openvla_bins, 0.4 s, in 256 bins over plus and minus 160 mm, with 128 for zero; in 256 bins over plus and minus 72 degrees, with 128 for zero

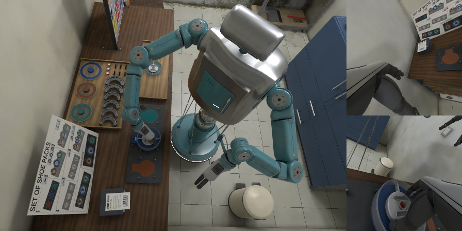R -140 128 1162, -9 41 91, 75 63 -21, 45, tips 15 7 124, 15 91 126, 6 45 63. L 145 258 898, -9 42 90, 72 -60 35, 96, tips 15 12 123, 21 -106 124, 4 -106 125. Base. Camera 1176, 9 -42 -90

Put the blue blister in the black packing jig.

125 135 145 128 128 128 82 128 128 128 128 128 128 128 128 128 128 128 128 128 128 128 255 128 128 128 128 128 128 128 128 128 128 128 128
